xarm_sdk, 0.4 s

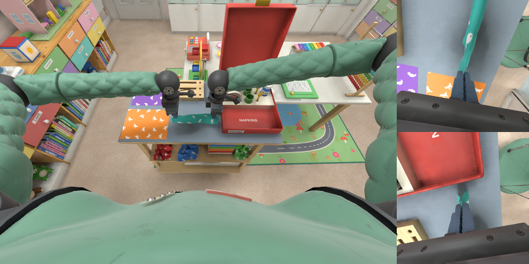R 565 -77 846, 0 0 -100, -100 1 0, 2. L 566 113 845, 0 0 -100, -100 1 0, 2. Base. Head 0 60. Camera 130 0 1456, 49 0 -87, 0 -100 0
right.set_servo_cartesian([565.3, -77.0, 845.9, 179.9, 0.0, -90.7])
right.set_gripper_position(15)
left.set_servo_cartesian([566.0, 112.6, 844.6, -179.8, 0.0, -90.7])
left.set_gripper_position(15)
base.move(0.0, 0.0, 0.0)
head.move(0.0, 60.2)

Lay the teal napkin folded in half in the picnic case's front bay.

right.set_servo_cartesian([565.3, -76.8, 878.3, 179.9, 0.0, -90.7])
right.set_gripper_position(0)
left.set_servo_cartesian([566.2, 112.7, 876.6, -179.8, 0.0, -90.2])
left.set_gripper_position(0)
